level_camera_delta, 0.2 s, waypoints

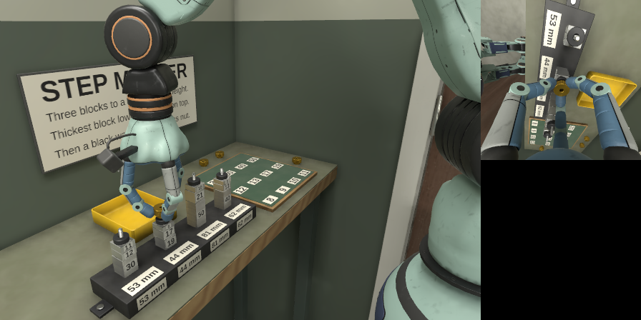R -125 266 451, 0 100 0, -61 -1 79, 19, tips 0 -17 146, 15 9 146, -16 9 145. Base. Camera 354, 0 38 92, 100 1 0

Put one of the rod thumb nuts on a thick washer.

R499501500500558500485t500512494i483493492m513490492 B500500500
